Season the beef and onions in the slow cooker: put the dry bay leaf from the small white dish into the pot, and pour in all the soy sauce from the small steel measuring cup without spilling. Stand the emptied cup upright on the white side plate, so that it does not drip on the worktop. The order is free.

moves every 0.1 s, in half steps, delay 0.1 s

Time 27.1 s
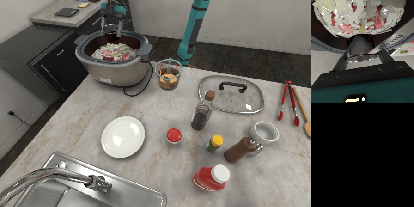C555 R437594427472579445595513470078

R488524514540494533500
R497518507539496534500
R498514504539496534500
R500510503538498532500
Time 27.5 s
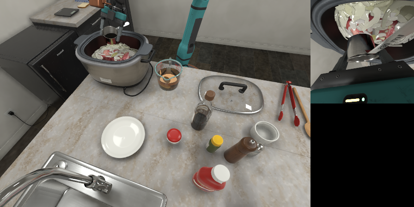C555 R434598429458583463591537479078

R500506503538496532500
R500504500535496532500
R502500499532496531500
R502496499531498530500
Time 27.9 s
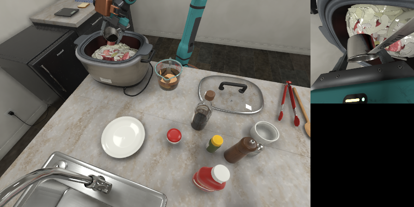C555 R434600429443580479582556491078

R503492500531498530500
R504488499531498530500
R503484498531496530500
R505482497531496530500
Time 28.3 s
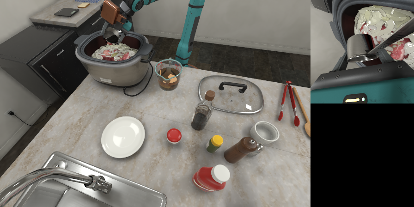C555 R434599429430571492571570503078

R505480497531496530500
R507480495531498530500
R507476495531498530500
R508474494531498530500
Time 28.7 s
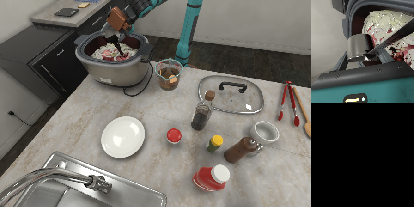C555 R435596428419559503558579518078

R508472494531496530500
R508470494529496531500
R509468491529496531500
R509466491530498532500
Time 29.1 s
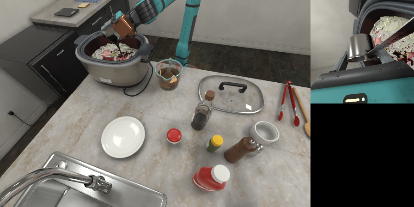C555 R436592426410543510544583534078

R509466491533498533500
R510464490532498534500
R511462492530498532500
R511464492525496529500
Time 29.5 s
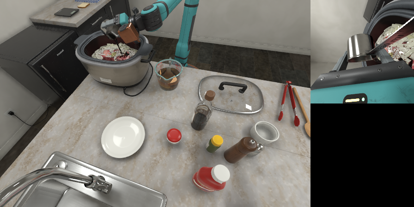C555 R437586425404523515527582550078

R509472496519498521500
R506482498512498514500
R503490500
hold
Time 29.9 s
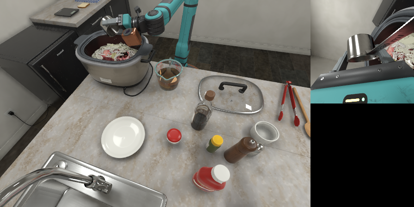C555 R439582423402510515517579559078

hold
R501498502
hold
hold
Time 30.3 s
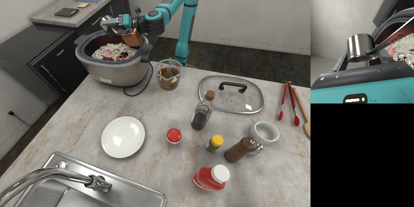C555 R439582423402509515517579559078

hold
R502498503
R504500502
hold
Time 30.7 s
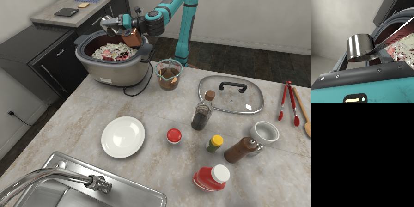C555 R439582423402509515517579559078

hold
hold
hold
hold
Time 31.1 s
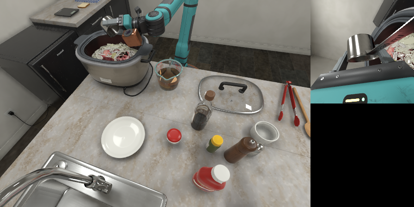C555 R439582423402509515517579559078

hold
hold
R500500503498500497500
R499506506494500495500
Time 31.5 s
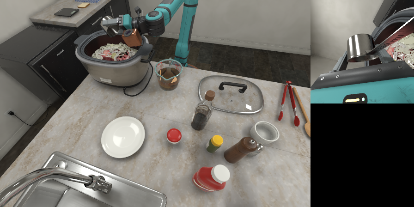C555 R439582423402509515517579559078

R496516508487502485500
R494524509479502478500
R491530511472504471500
R491532511470502468500
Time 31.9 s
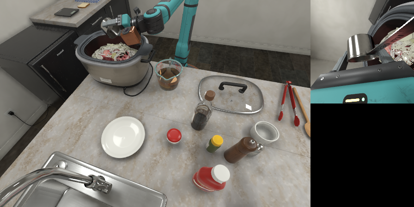C555 R438586424403519515524582553078

R492532513467504467500
R492532513466502466500
R494530512466504466500
R494528512466504466500
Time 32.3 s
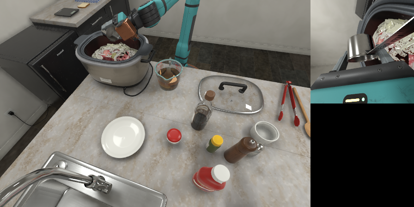C555 R436591426409540511541584536078

R495526511466504466500
R495524511466502466500
R497522510466502466500
R497520510464502467500
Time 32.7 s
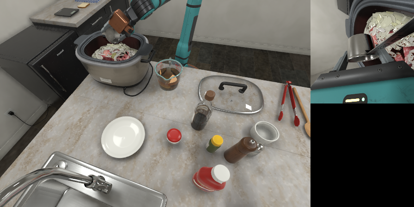C555 R435596428419559503558579519078

R497516507464504467500
R497512507464504467500
R499508506465504468500
R499504506465504468500
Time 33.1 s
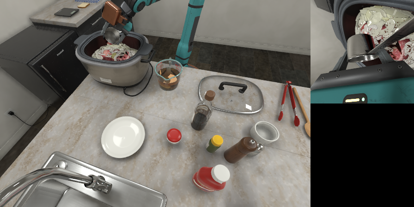C555 R435600428432573491573568502078

R501500504465504468500
R501496504464504467500
R502492503464502467500
R504488502464502469500
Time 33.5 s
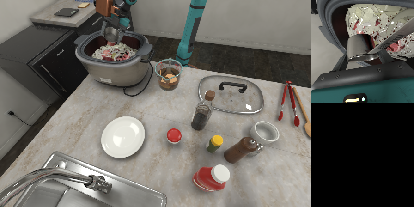C555 R434600429446581476584552488078

R504484499464504469500
R505482497464504469500
R505476487464506469500
R509472474464508469500
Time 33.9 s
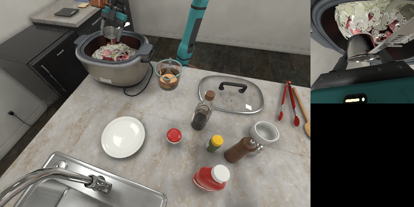C555 R435598428461583460592532477078

R515466448464510469500
R519462423465512471500
R522460393469512478500
R524462375474514484500
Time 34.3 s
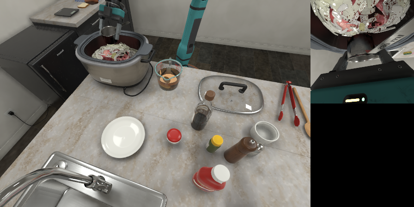C555 R437592419472579445594510466078

R524468365482514488500
R525474362488514494500
R522482362493514497500
R523488363496516501500
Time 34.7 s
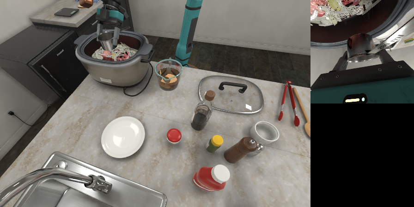C555 R441588397472575440591501458078

R523500363497520500500
R525512367498524501500
R525528369498526501500
R526544374498528501500
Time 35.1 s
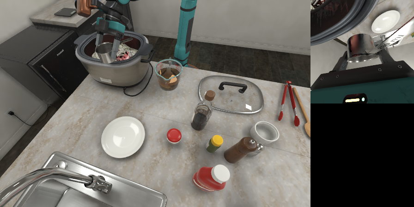C555 R444588374465575444585500447078

R525558379500528500500
R524568385500526500500
R523574388500522500500
R522576389498520501500
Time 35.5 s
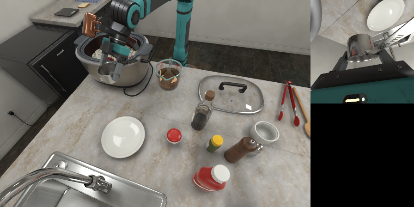C555 R448598353456575450576501434078

R520578390498518501500
R518580391498516501500
R518584394499514498500
R519588398499514498500
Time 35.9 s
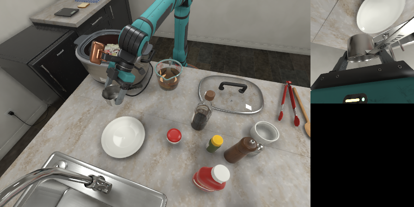C555 R451612335451574455568501427078

R518594404500514500500
R517598410500514500500
R514598424500512500500
R512594440500512500500
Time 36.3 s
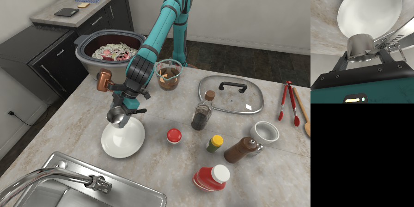C555 R453628318447574459562500421078

R508580463500510500500
R504566478500508500500
R503546490
R500534497500504500500
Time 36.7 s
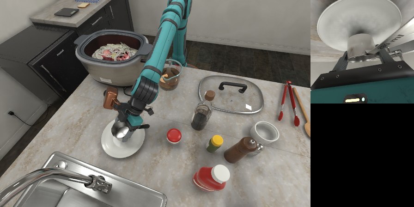C555 R454642311445574462557501418078

R500518500
R501510502
hold
hold
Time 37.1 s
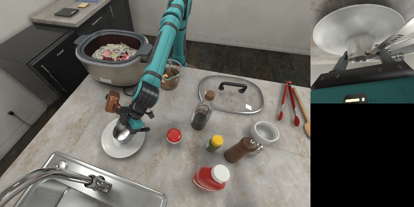C555 R455646311444574463556500417078

hold
hold
hold
R501498502
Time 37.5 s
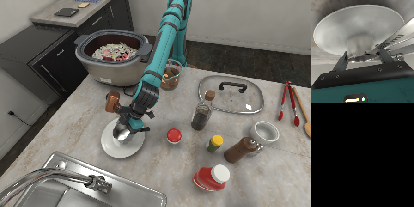C555 R455646311444574463556500417078

hold
hold
hold
hold
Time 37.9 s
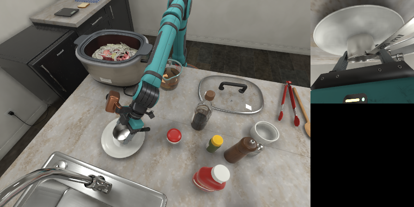C555 R455646311444574463556500417078

hold
hold
hold
R501496502500500500522
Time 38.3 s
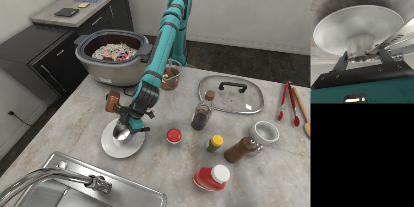C555 R455646311444574463556500417078

hold
hold
hold
hold
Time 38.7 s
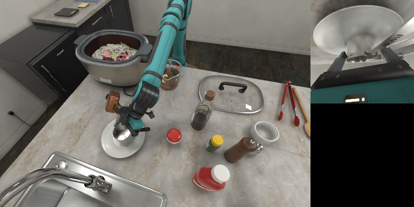C555 R455646311444574463556501417100

R502496503
R503494505
R511480512
R523462518
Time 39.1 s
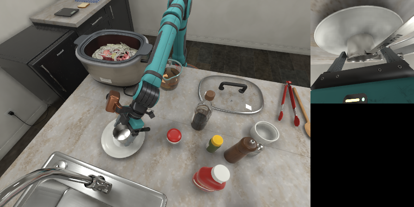C555 R455645311444574463556501417100

R537436528
R552414535
R557396538
R561384540
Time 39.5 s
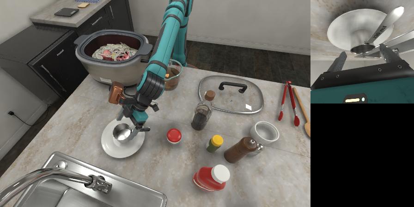C555 R461635315444574463556501417100

R554384538
R549390534
R536408526
R526434519
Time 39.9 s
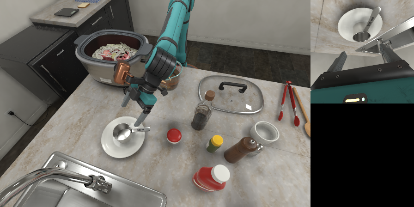C555 R470616321444574463556501417100

R514460510
R506480505
hold
hold
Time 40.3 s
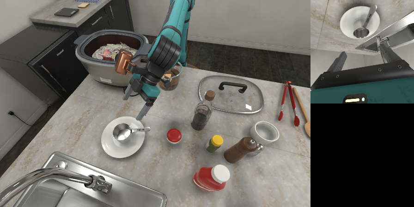C555 R472610323444574463556501417100

hold
hold
hold
hold
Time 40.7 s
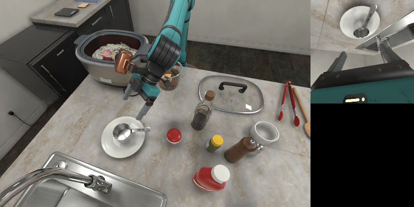C555 R472610323444574463556501417100

hold
hold
hold
hold
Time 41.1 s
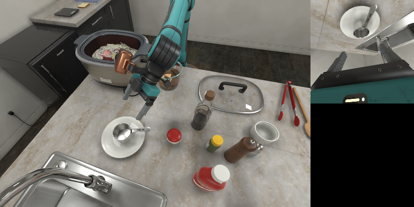C555 R472610323444574463556501417100

hold
hold
hold
hold
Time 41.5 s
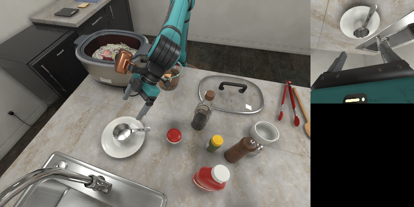C555 R472610323444574463556501417100

hold
hold
hold
hold
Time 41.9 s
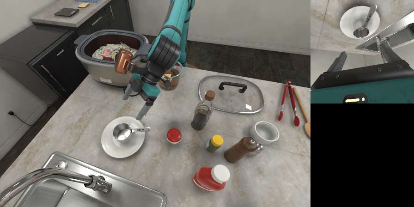C555 R472610323444574463556501417100

hold
hold
hold
hold
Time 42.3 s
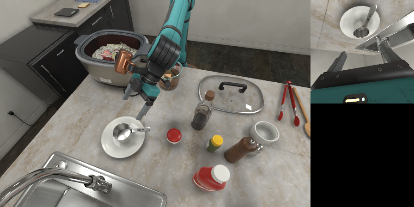C555 R472610323444574463556501417100

hold
hold
hold
hold
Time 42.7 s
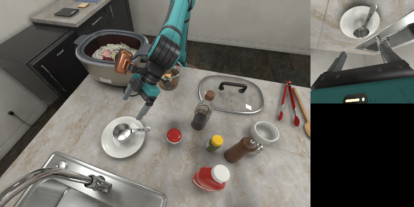C555 R472610323444574463556501417100

hold
hold
hold
hold
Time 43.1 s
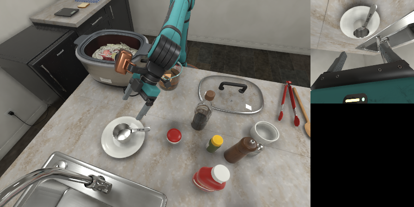C555 R472610323444574463556501417100

hold
hold
hold
hold
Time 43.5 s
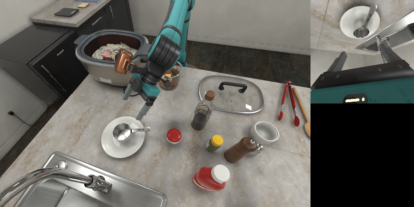C555 R472610323444574463556501417100

hold
hold
hold
hold
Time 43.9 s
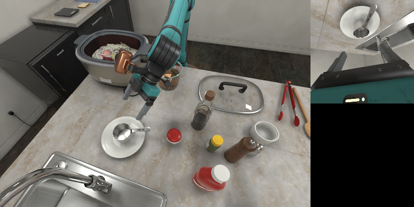C555 R472610323444574463556501417100

hold
hold
hold
hold
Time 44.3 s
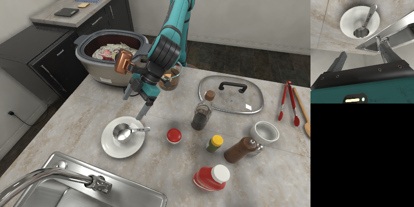C555 R472610323444574463556501417100

hold
hold
hold
hold
